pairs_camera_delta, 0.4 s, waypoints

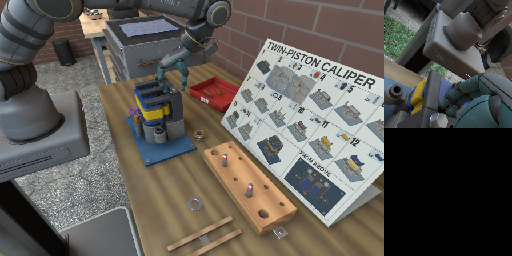R -51 -113 598, 3 78 62, -100 2 1, 32, tips 13 16 104, 20 61 106, 6 60 105. Base. Camera 457, -3 -79 -62

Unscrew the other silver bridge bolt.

position x=-1 y=+0 z=+0 rotation rx=+0.9 ry=+28.0 rz=+21.9 grip=-2 thumb thumb_x=+0 thumb_y=+2 thumb_z=+0 index index_x=+0 index_y=-1 index_z=+0 middle middle_x=+0 middle_y=+0 middle_z=+0 | base forward=+0 left=+0 turn_left=+0.0
